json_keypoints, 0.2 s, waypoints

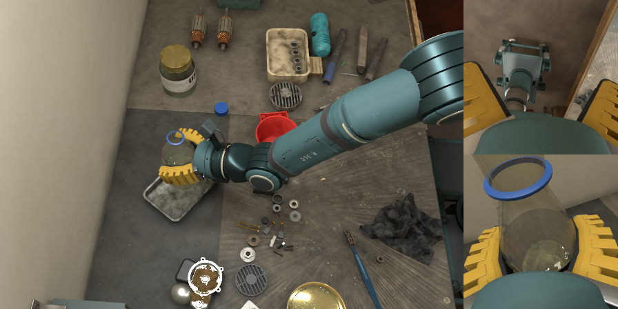R 149 -865 144, -23 -91 -33, -97 25 -1, 58. L 530 -80 310, 0 0 -100, 0 -100 0, 87. Camera 572 -728 921, -49 -3 -87, -7 100 0
{"right": {"points": [176.9, -755.0, 183.4, 186.5, -874.5, 144.2, 111.1, -855.0, 143.8]}, "left": {"points": [530.4, -79.7, 429.8, 530.4, -133.2, 309.8, 530.4, -26.3, 309.8]}}

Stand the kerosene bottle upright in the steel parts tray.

{"right": {"points": [177.1, -754.6, 183.7, 183.5, -873.3, 144.3, 114.4, -855.4, 144.0]}, "left": {"points": [530.3, -79.5, 429.8, 530.3, -133.1, 309.9, 530.4, -26.1, 309.8]}}
